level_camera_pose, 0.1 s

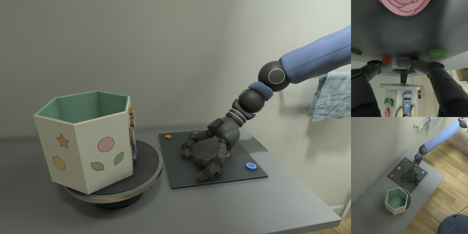R 65 387 502, -66 67 -34, 46 0 -89, 51, tips 0 -54 165, 15 -18 149, -15 59 178. Camera 408, 1 42 91, 100 -2 0
R516597376434567466546500411051t500500500i500500500m500500500

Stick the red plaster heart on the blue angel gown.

R516597375434567466546500411045t500509503
